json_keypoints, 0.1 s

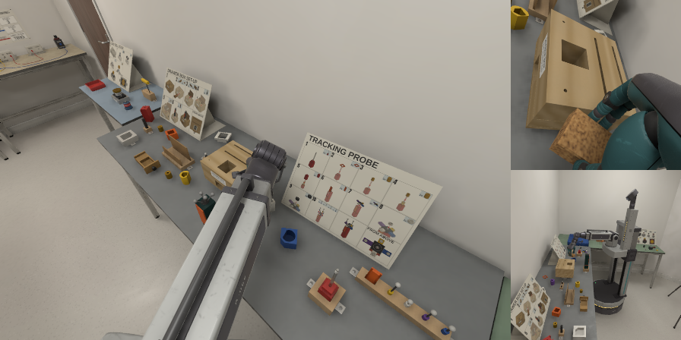R 625 118 179, -1 1 -100, 78 63 0, 41, tips 14 18 122, 23 74 123, 6 74 123, -8 29 65, -17 31 56. Base. Camera 154 -127 756, 64 33 -70, 41 -91 -6
{"arm": {"points": [626.2, 117.4, 299.4, 601.2, 99.0, 179.5, 648.9, 137.5, 179.3], "thumb": [14.2, 17.7, 121.7], "index": [23.4, 73.9, 123.1], "middle": [6.0, 74.1, 122.6], "ring": [-7.8, 28.6, 64.6], "little": [-16.6, 31.2, 56.4]}, "base": [0.0, 0.0, 0.000]}

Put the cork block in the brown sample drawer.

{"arm": {"points": [636.6, 126.3, 317.1, 616.0, 116.4, 197.1, 656.1, 139.3, 197.2], "thumb": [16.8, 45.2, 113.3], "index": [21.9, 57.8, 120.1], "middle": [5.6, 60.6, 118.6], "ring": [-8.1, 28.6, 63.0], "little": [-15.9, 31.4, 57.4]}}
